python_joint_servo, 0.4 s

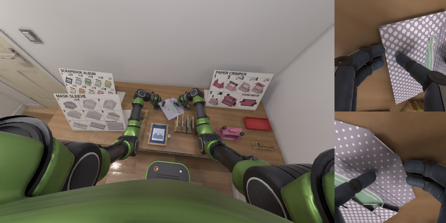R joints -8 23 69 43 -77 102, 627 -59 4, 7 7 -99, -16 -98 -8, 39, tips 0 -28 130, 12 27 131, -12 29 131. L joints 3 14 80 57 -77 103, 604 115 22, 11 -30 -95, 33 -89 32, 16, tips 0 17 145, 12 -16 147, -12 -16 147. Torso joints 637. Base. Head 6 60. Camera 99 7 826, 50 5 -87, 10 -99 0
right.servo_j([-0.144, 0.401, 1.197, 0.746, -1.337, 1.774])
right.gripper.move(0.039)
right.move_thumb(0.000, -0.028, 0.130)
right.move_index(0.012, 0.027, 0.131)
right.move_middle(-0.012, 0.029, 0.131)
left.servo_j([0.050, 0.253, 1.388, 0.987, -1.347, 1.795])
left.gripper.move(0.016)
left.move_thumb(0.000, 0.017, 0.145)
left.move_index(0.012, -0.016, 0.147)
left.move_middle(-0.012, -0.016, 0.147)
torso.move(0.637)
base.move(0.000, 0.000, 0.000)
head.move(0.103, 1.048)

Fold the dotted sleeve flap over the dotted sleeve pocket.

right.servo_j([-0.104, 0.521, 1.004, 0.847, -1.433, 1.811])
right.gripper.move(0.037)
right.move_thumb(0.000, -0.028, 0.129)
right.move_middle(-0.012, 0.026, 0.131)
left.servo_j([0.047, 0.253, 1.378, 0.982, -1.343, 1.790])
left.gripper.move(0.002)
left.move_thumb(0.000, 0.011, 0.144)
left.move_index(0.012, -0.006, 0.143)
